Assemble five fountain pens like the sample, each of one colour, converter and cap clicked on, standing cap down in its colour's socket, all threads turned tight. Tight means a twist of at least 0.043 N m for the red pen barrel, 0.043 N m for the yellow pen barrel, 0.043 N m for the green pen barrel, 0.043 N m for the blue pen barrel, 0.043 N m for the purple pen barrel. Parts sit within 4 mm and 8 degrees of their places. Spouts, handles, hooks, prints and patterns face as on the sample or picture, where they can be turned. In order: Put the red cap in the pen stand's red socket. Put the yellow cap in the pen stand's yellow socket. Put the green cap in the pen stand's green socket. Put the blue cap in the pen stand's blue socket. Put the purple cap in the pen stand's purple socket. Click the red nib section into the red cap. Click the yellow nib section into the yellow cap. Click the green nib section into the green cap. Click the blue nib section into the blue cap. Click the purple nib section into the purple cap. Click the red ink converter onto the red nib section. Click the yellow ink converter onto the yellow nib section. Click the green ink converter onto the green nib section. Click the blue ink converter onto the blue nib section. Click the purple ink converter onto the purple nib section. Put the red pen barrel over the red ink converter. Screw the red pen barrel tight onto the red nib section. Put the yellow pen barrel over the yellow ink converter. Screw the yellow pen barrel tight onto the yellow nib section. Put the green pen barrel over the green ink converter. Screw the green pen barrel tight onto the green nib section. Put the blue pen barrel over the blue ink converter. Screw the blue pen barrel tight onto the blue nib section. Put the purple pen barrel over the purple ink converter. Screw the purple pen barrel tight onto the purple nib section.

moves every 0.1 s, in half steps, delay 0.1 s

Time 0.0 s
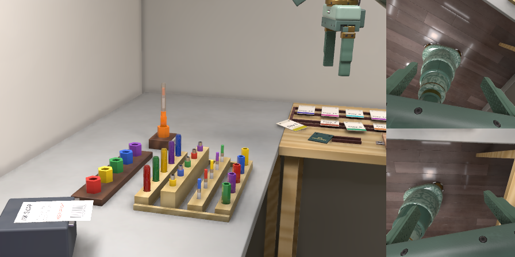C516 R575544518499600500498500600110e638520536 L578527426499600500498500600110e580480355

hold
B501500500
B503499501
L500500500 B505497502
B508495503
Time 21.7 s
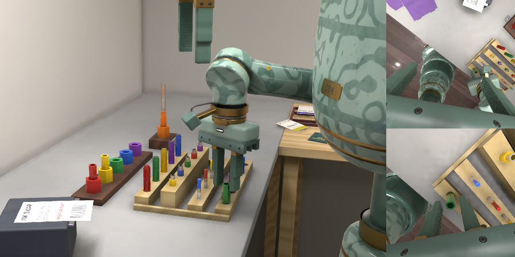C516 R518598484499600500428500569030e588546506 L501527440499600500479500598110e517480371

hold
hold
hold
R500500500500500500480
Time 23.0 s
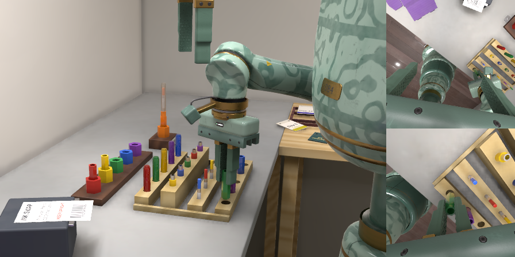C516 R518589484499600500428499569014e583547513 L501527440499600500479500598110e517480371

R431448552e406502569
R416464563
R414478567
R414488567
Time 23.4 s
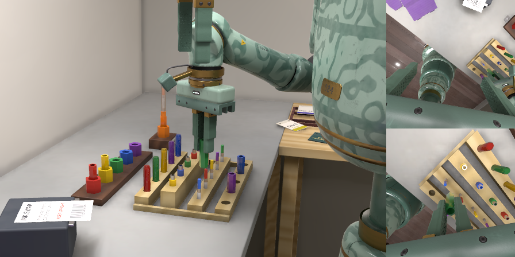C516 R505580494500600500428500569014e568547523 L501527440499600500479500598110e517480371

R414496567
R412502568e435488508
R412506568
R412510568
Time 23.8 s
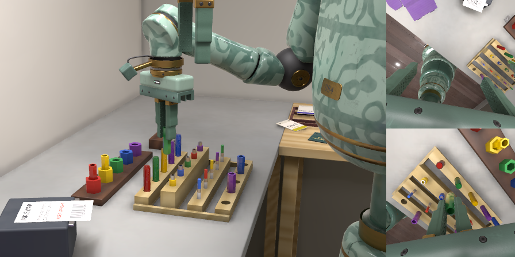C516 R483579510500600499428501569014e549544526 L501527440499600500479500598110e517480371

R417514565
R423518559
R434524550
R447526540
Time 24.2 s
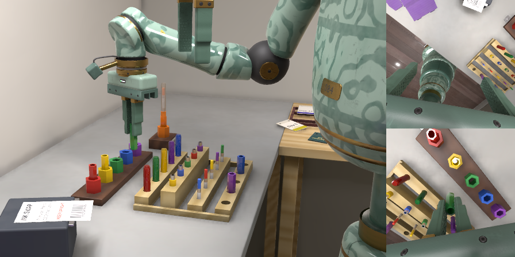C516 R466582523500600499428501569014e536540523 L501527440499600500479500598110e517480371

R464526526e468490473
R480522514
R494516506
R499508503
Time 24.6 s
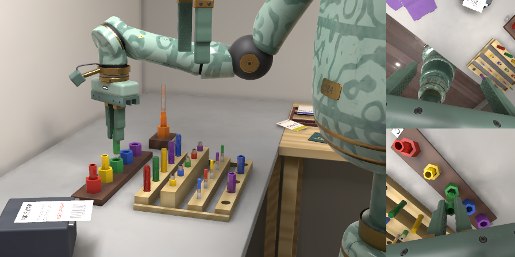C516 R459587528500600499428500569014e531539519 L501527440499600500479500598110e517480371

hold
hold
hold
R502504499
R502508499
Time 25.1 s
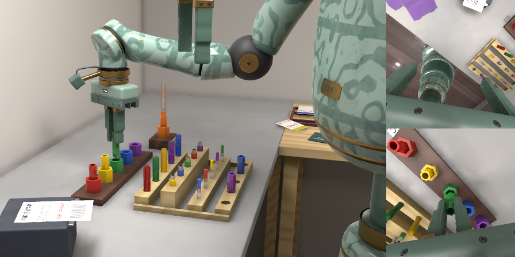C516 R459588528499600500428500569014e531539519 L501527440500600500479500598110e517480371

R502512499
R501514497
R499516498
R500520500
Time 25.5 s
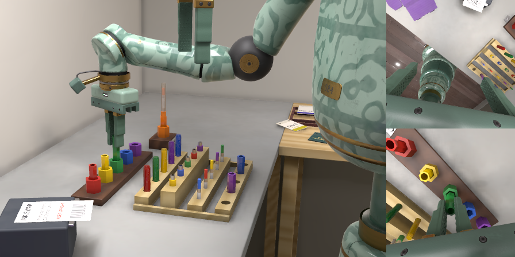C516 R459591528499600500428500569014e531539517 L501527440499600500479500598110e517480371

R500522500
R502520499
R502516499
R503514501
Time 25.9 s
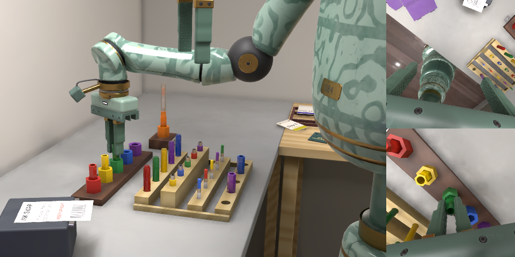C516 R459595528499600500428500569014e531539515 L501527440499600500479500598110e517480371

hold
hold
R500500500500500500516
hold
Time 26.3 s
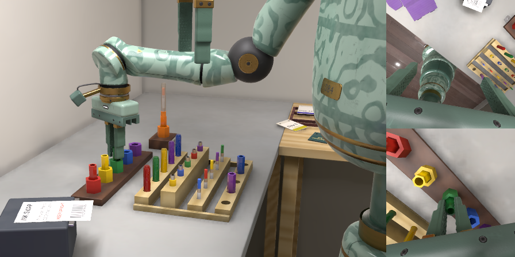C516 R459596528499600500428500569015e531539515 L501527440499600500479500598110e517480371

hold
hold
R500496500
R501486502
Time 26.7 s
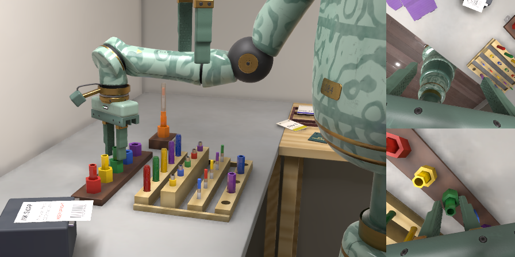C516 R459596528499600500428500569030e531539515 L501527440499600500479500598110e517480371

R503470501
R504448500
R513434499e513502534
R549448497e548514542
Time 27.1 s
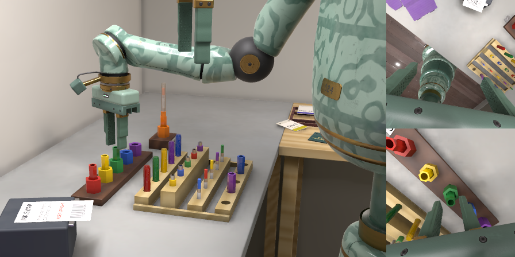C516 R459588528499600500428499569030e532539516 L501527440500600500479500598110e517480371

R589474494e582526537
R610490493e601530529
R614500493e605524522
R614506493e608516513
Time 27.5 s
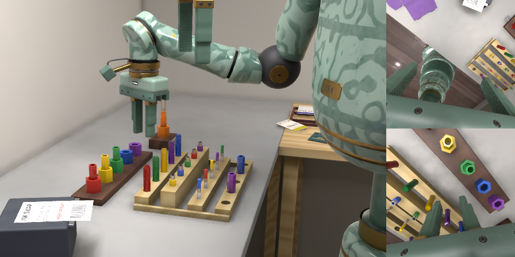C516 R478583527498600500428499569030e547544524 L501527440500600500479500598110e517480371

R613508491e609510503
R614510493e610506493
R613512494e611500484
R613514494e611492472
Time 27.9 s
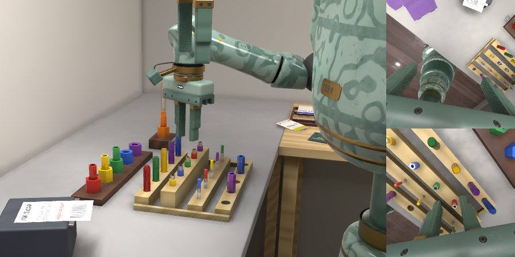C516 R504585526498600500428499569030e576547524 L501527440500600500479500598110e517480371

R612518492e610484459
R603524493e601478447
R588530495
R554542496
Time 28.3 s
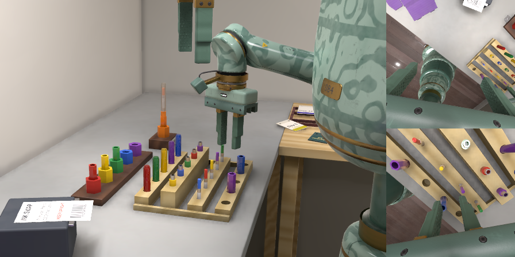C516 R526590525499600500428499569030e598543513 L501527440500600500479500598110e517480371

R521550500e515496470
R503542501e499500491
R500528500e497502495
R500514500
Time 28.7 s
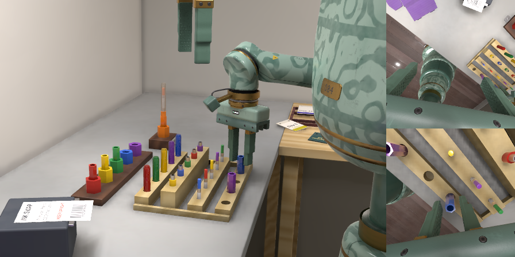C516 R528598525499600500428500569030e600542509 L501527440500600500479500598110e517480371

hold
hold
hold
R500498500500500500480
hold
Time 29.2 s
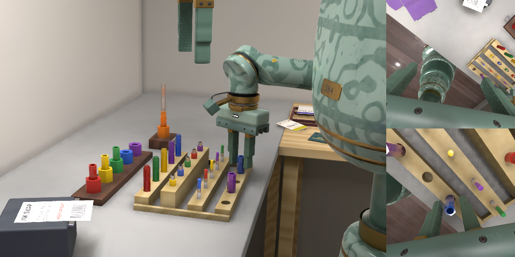C516 R528600525499600500428500569030e599542508 L501527440499600500479500598110e517480371

R502500499
hold
R500494500
R500482500500500500495
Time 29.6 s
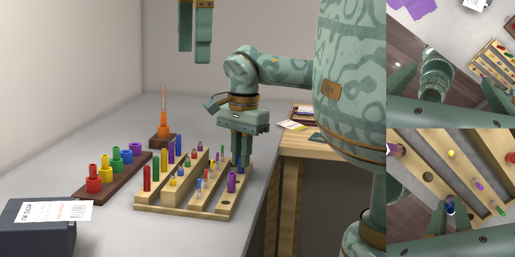C516 R528599525499600500428500569014e600542509 L501527440499600500479500598110e517480371

R498462501
R497442502
R476432507e479502568
R446434515e444508591
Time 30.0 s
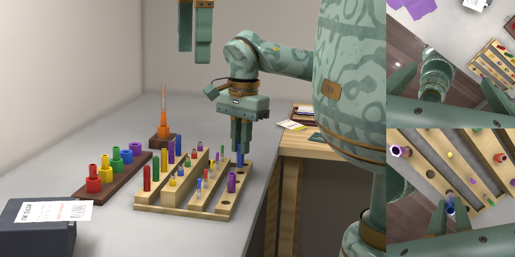C516 R528590525499600500428499569014e600542512 L501527440499600500479500598110e517480371

R421444523e412510596
R407458527e397506581
R401470528e394502560
R401480528e394498541
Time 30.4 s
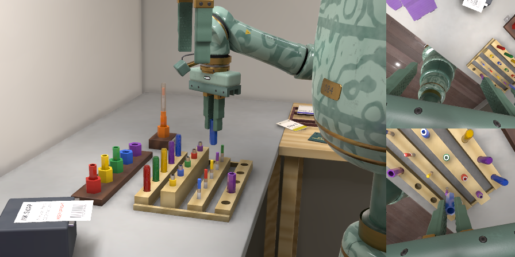C516 R508579531500600500428500569014e578543534 L501527440499600500479500598110e517480371

R401488528
R399492529
R398498528
R398506528
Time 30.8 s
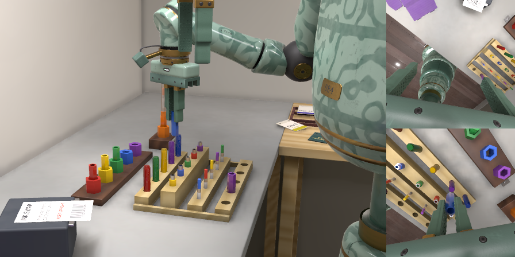C516 R489577536500600500428500569014e561543537 L501527440499600500479500598110e517480371

R404516526501500502500e411488478
R413522526e418488463
R431528520e429492451
R449534512e449494456
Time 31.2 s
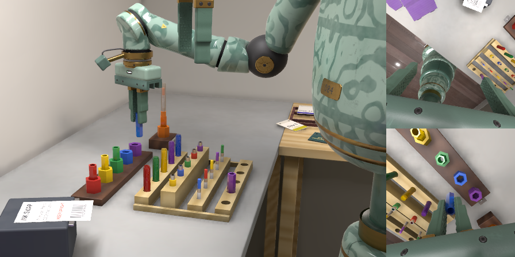C516 R467581542500600499428501569014e537539530 L501527440499600500479500598110e517480371

R468536505e470496469
R485530502
R497520499
hold
